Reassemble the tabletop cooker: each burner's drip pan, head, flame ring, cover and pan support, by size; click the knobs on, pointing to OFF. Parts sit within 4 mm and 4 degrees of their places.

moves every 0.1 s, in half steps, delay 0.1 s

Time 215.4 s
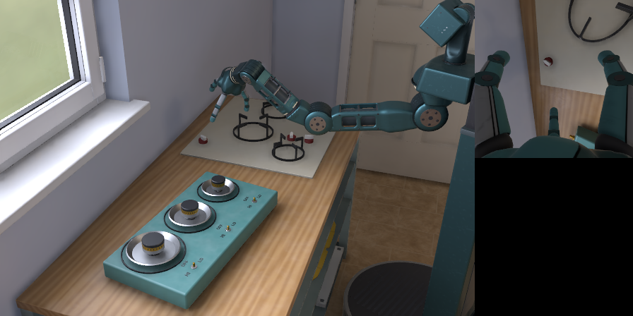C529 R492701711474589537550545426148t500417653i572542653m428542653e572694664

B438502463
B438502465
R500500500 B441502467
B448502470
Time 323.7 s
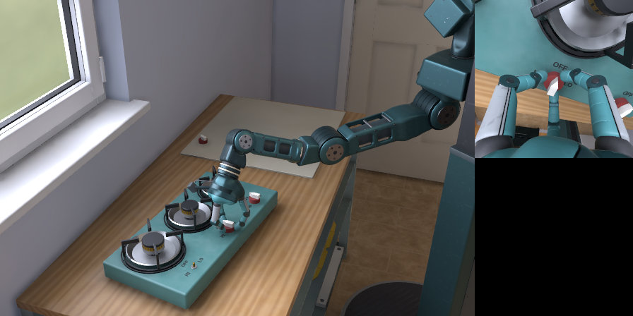C529 R490727567501600500557500582029t500478652i518511652m477513653e562683601

R500464500t500499499i501501499m499500499
R501448504t500498500i502501499m499500499
R495448523498506501500t500495500i505503500m497501499
R485454548498512504500t500492501i507504501m496502500
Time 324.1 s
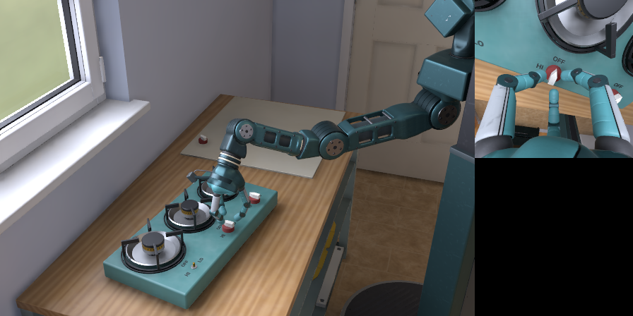C529 R490717569499600499559501581034t500476651i520512651m476514652e561679601

R478472575495518506500t500493501i506504501
R472488591491524509500
R470498598493526510500i503502501
R469498601493526510500t500499500
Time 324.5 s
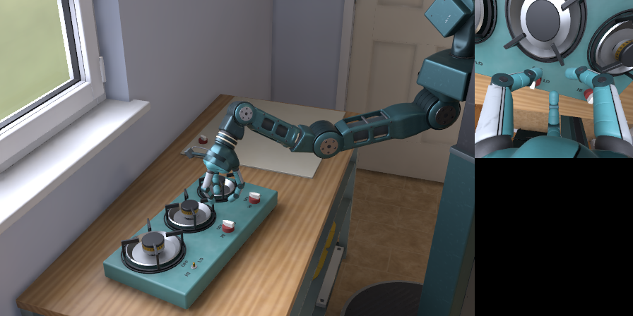C529 R484713588492600495571509570045t500469652i526515652m473516652e560685612

R472498601493526510500t500499500
R475496602493526510500
R479496604494526512500
R483496603494526512500
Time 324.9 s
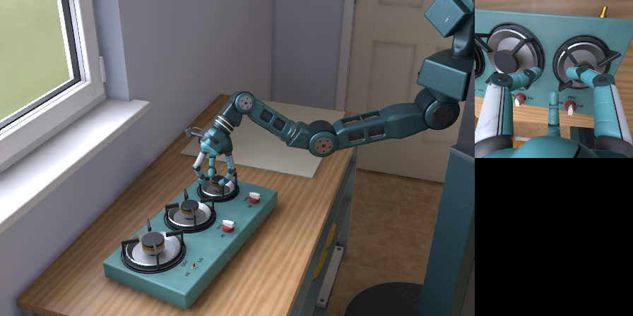C529 R478712610482598492582520553047t500468652i528516653m473516652e561690625

R487498605494526512500
R491496605497526512500
R494496605497526512500m500500501
R497496606497526512500
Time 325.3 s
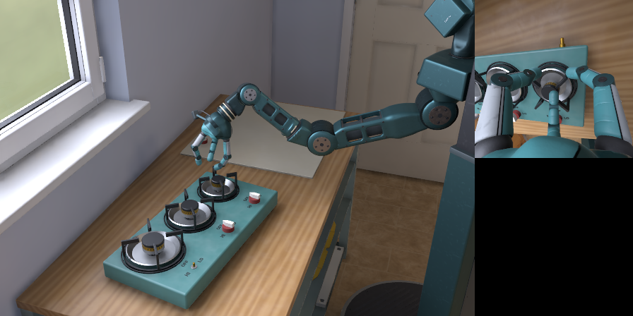C529 R475711634471596492589529535047t500468652i528516653m473516652e563696636

R499496604497526512500
R503496604497526512500
R509498605497524512500
R513496604497524512500
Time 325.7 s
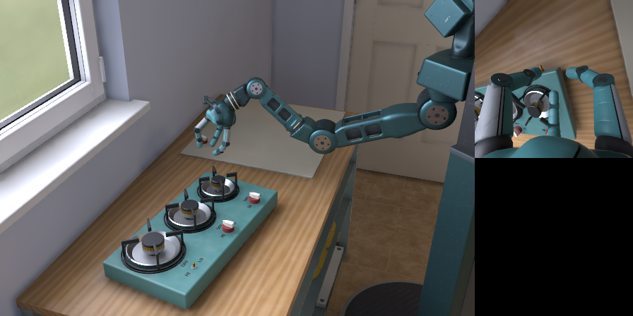C529 R476710657461592496591539516047t500468652i528516653m473516653e567700647

R518496603499526513500
R519496602499526513500
R522498602499526513500
R525496603499524513500
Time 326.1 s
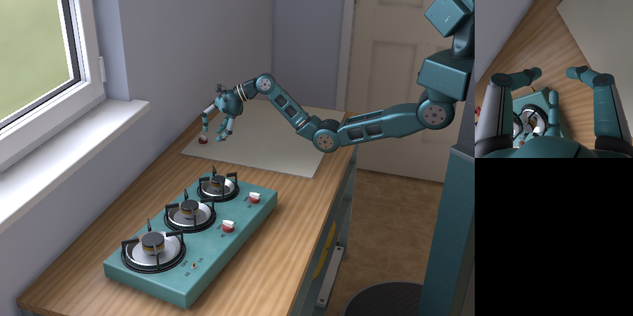C529 R480709680452588503588548498047t500468652i528516653m473516653e573704656

R525498600499524513500
R523498594498524511500
R518496573499518508500
R513498549502512506500
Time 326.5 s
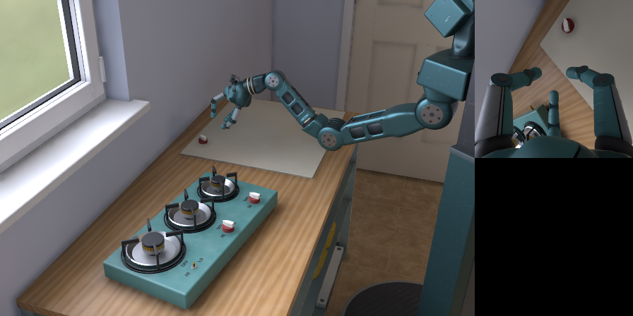C529 R485708701446584510582555483047t500468652i528516653m473516653e578706664

R508500524502508503500
R502500506
R500500500500500500500
hold
R500500500
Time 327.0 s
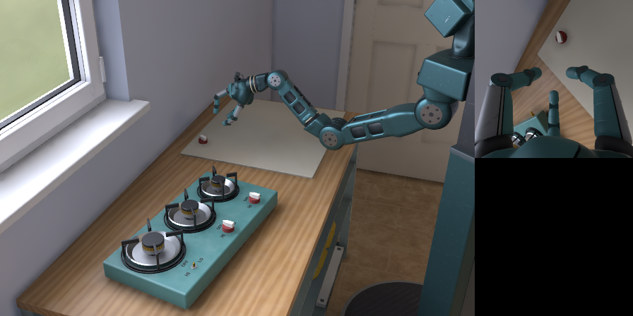C529 R486708704445583513581556481047t500468652i528516653m473516653e579707664

hold
hold
B502500500
B504500500
B506500500
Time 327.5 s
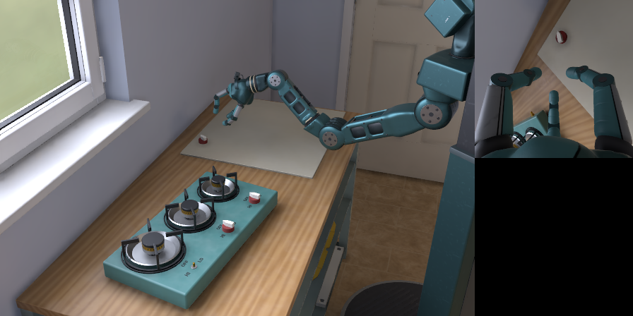C529 R486708704446583513581556481047t500468652i528516653m473516653e578707665

B507500500
B508500500
B509500500
B510500500
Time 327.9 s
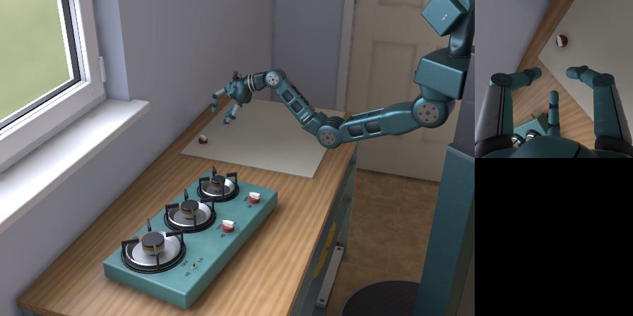C529 R484708707446583513581556481047t500468652i528516653m473516653e576707668

B510500501
B510500501
B510500500
B509500500
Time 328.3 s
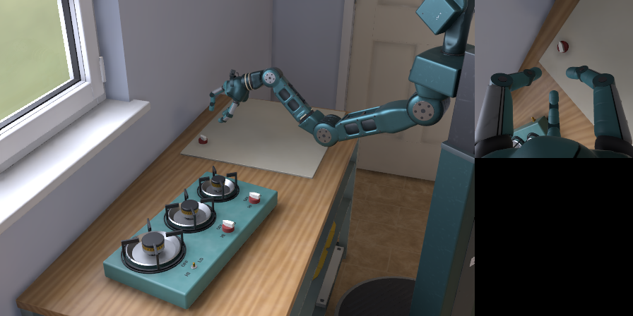C529 R481708711446583513581556481047t500468652i528516653m473516653e574707672

B509500500
B508500500
B507500500
B505500500
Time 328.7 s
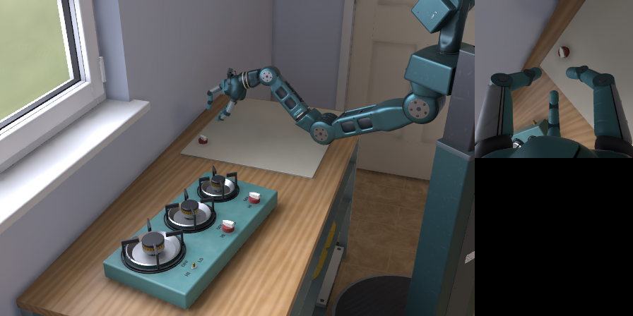C529 R479708714446583513581556481047t500468652i528516653m473516653e572707675

B504500500
hold
B501500500
hold
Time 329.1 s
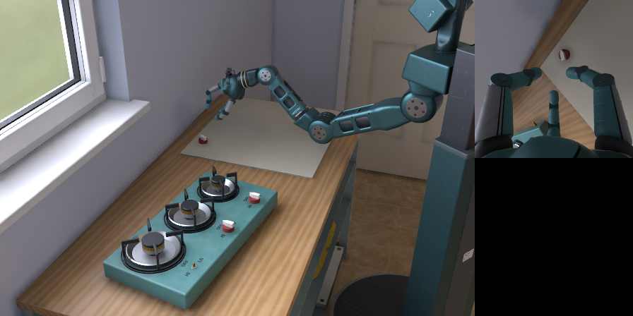C529 R478708715446583513581556481047t500468652i528516653m473516653e571707675

B502500500
hold
B503500500
B504500500
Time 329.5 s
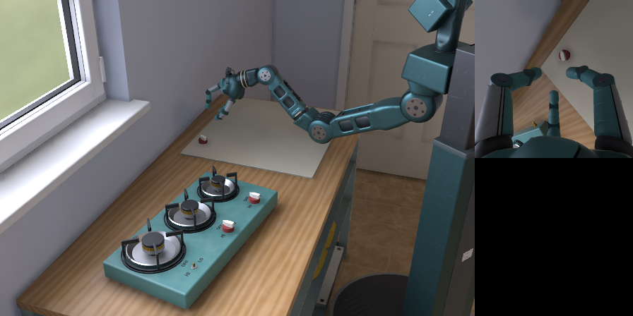C529 R478708715446583513581556481047t500468652i528516653m473516653e570707676

B504500500
B504500500
B505500500
B505500500
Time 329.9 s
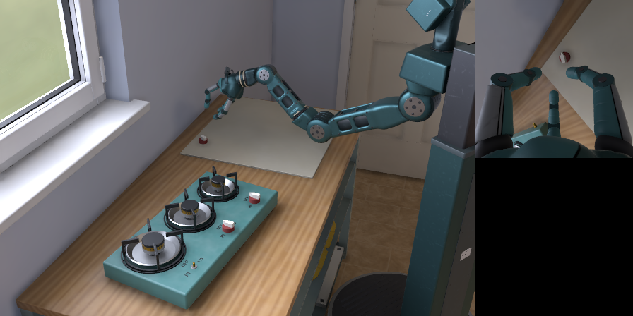C529 R477708717446583513581556481047t500468652i528516653m473516653e569707678

B505500500
B505500500
B505500500
B504500500
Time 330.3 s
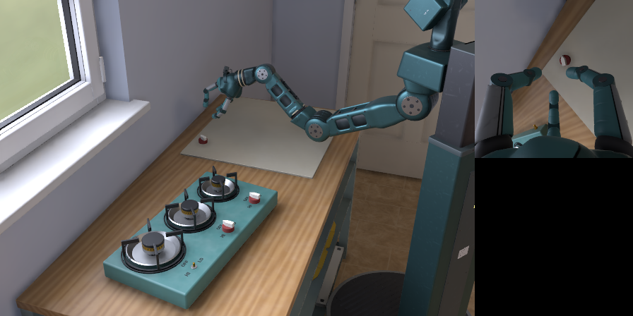C529 R476708719446583513581556481047t500468652i528516653m473516653e568707680

B503500500
B503500500
hold
B502500500
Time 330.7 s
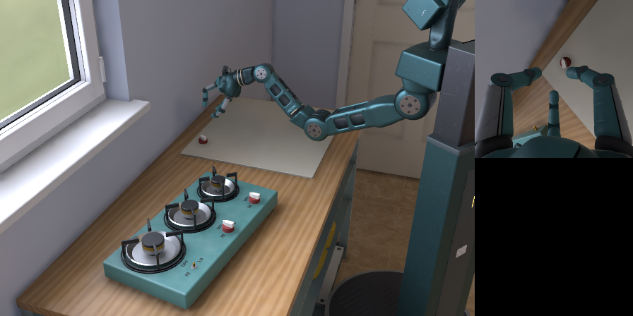C529 R475708720446583513581556481047t500468652i528516653m473516653e567707681

hold
hold
hold
R493510500t500499500i501501500m499501500
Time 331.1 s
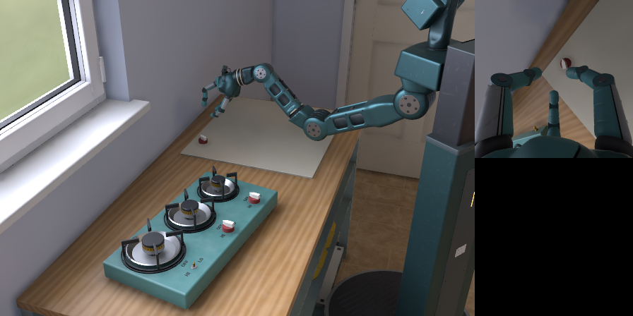C529 R475708720446583513581556481047t500468652i528516653m473516653e567707681

R484524504
R470544507t500499500
R458560510
R455566510
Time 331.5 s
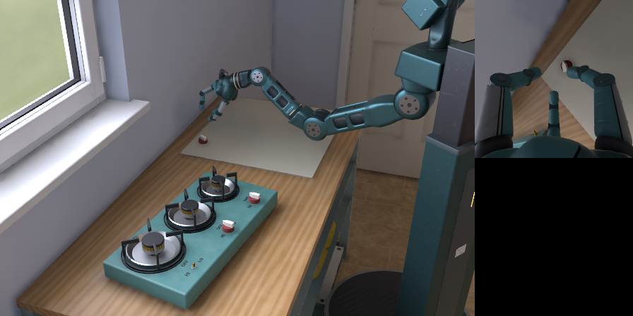C529 R470715722446583512581556481049t500467652i529516653m472516653e566705680

R458564510
R475572506
R492578503
R500568500
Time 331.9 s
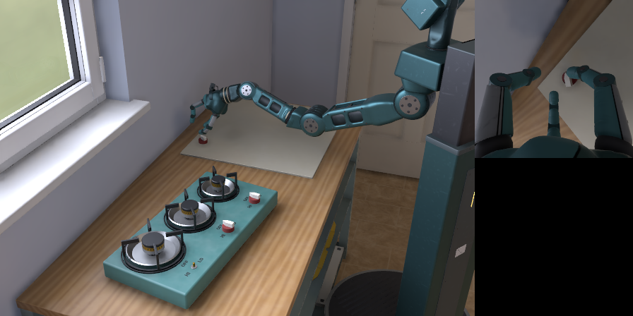C529 R463731723446583512581555481049t500467652i529517653m472516653e565704680

R500544500
R502522499
hold
hold
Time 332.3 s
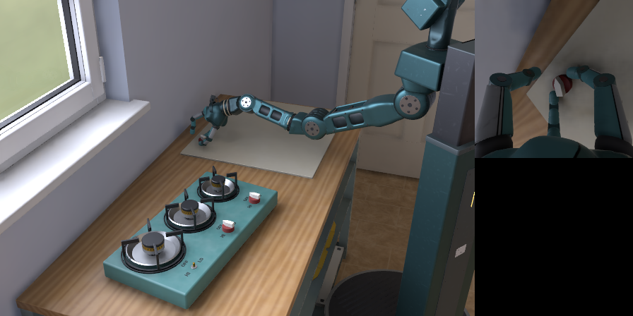C529 R463739723445583513580556481048t500467652i528516652m472516652e566705680

hold
Rt500505500i496498500m504498500
hold
Rt500505500i496498500m504498500
Rt500505500i496498500m504498500
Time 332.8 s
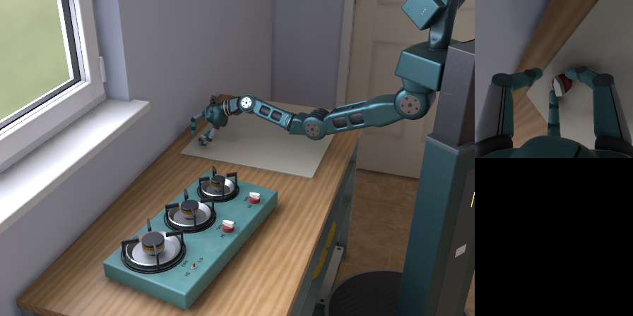C529 R463739723445583513581556481041t500472652i525515652m475514652e566705680

Rt500501499i498499499m503499499
Rt500503498i494496497m507496497
Rt500506497i490494496m510494495
Rm510494496
